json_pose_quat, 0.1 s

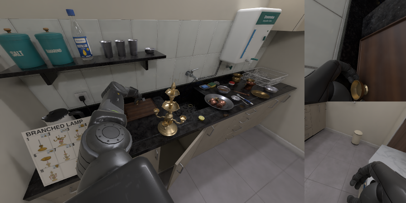R 97 -731 222, 9 32 -94, 96 -27 0, 19, tips 15 30 124, 23 64 125, 7 64 125, -10 40 66, -22 39 59. L 340 827 41, -17 30 -94, -87 -50 0, 46, tips 15 -16 124, 23 -77 125, 7 -77 125, -10 -40 66, -21 -39 60. Base. Head 57 38. Camera 35 73 667, 43 66 -62, 84 -54 0
{"right": {"position": [0.097, -0.731, 0.222], "rotation": [0.100, -0.787, -0.594, -0.135], "gripper": 0.019, "thumb": [0.015, 0.030, 0.124], "index": [0.023, 0.064, 0.125], "middle": [0.007, 0.064, 0.125], "ring": [-0.010, 0.040, 0.066], "little": [-0.022, 0.039, 0.059]}, "left": {"position": [0.340, 0.827, 0.041], "rotation": [0.086, -0.851, 0.495, 0.150], "gripper": 0.046, "thumb": [0.015, -0.016, 0.124], "index": [0.023, -0.077, 0.125], "middle": [0.007, -0.077, 0.125], "ring": [-0.010, -0.040, 0.066], "little": [-0.021, -0.039, 0.060]}, "base": [0.000, 0.000, 0.000], "head": [0.998, 0.663]}

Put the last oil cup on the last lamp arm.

{"right": {"position": [0.096, -0.731, 0.222], "rotation": [0.101, -0.786, -0.594, -0.135], "index": [0.023, 0.063, 0.125], "middle": [0.006, 0.064, 0.125], "ring": [-0.010, 0.040, 0.065]}, "left": {"position": [0.339, 0.827, 0.041], "gripper": 0.038, "thumb": [0.015, -0.021, 0.124], "index": [0.023, -0.072, 0.125], "middle": [0.007, -0.073, 0.125]}}
